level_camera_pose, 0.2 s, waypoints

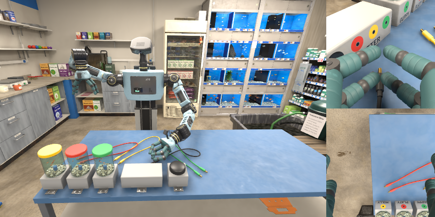R -483 246 928, 0 100 0, 100 0 5, 112, tips 19 -66 131, 19 66 131, -19 66 131, -19 -66 131. L -44 499 636, -75 33 -57, -61 1 80, 1, tips 19 10 129, 19 -7 128, -19 -8 128, -19 8 128. Base. Camera 1411, 0 35 94, 100 -1 0
R379561482500600500600500505112t500500500i500500500m500500500r500500500 L489625409425533443439501580001t500500500i500500500m500500500r500500500 B500500500

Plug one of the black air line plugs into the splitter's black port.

L489630409425533442439501579011t500506502i500492503m500492503r500508503
